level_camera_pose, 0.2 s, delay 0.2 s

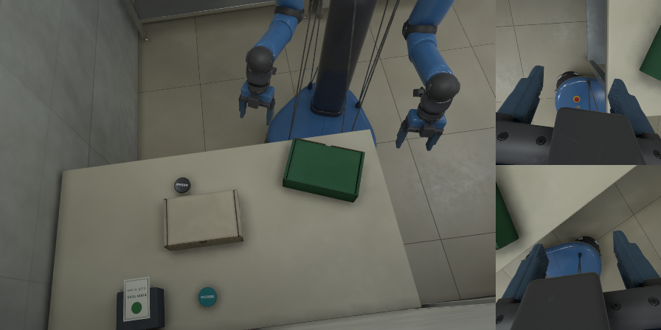R -41 1024 611, -10 96 -25, -94 -1 33, 80. L 447 1027 496, -3 97 -26, -99 0 12, 80. Base. Camera 1159, -6 92 39, 100 7 0
R490756403490596475406499533080 L612757374497597474401500512080 B500500500

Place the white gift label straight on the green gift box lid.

R489756403491597475406500533080 L611757374497597474401500512080 B512424570
